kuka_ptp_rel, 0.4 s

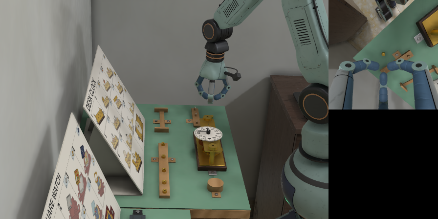R joints 44 9 124 12 40 -73, 255 -261 864, 0 0 -100, 94 34 0, 20, tips 0 -18 133, 16 9 132, -15 10 133. Torso joints 166. Base. Camera 470 1387 1687, -3 -89 -46, -100 2 4

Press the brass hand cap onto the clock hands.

PTP_REL {A1 -0.52, A2 2.64, A3 0.75, A4 0.76, A5 -2.97, A6 3.40}
GRIP(20.5)
